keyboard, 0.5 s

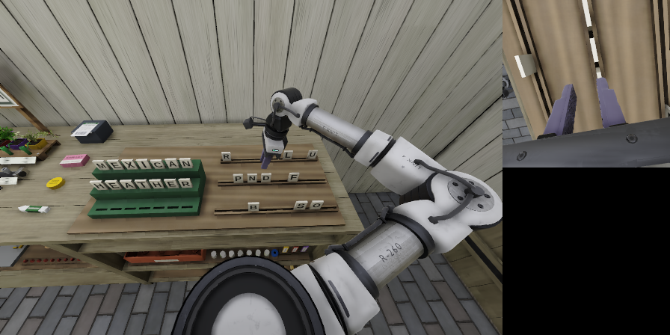R 45 438 425, -20 98 -1, -4 0 100, 26. Base. Camera 597, 0 74 67, 100 0 0

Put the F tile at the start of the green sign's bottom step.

> d105 f37 w18
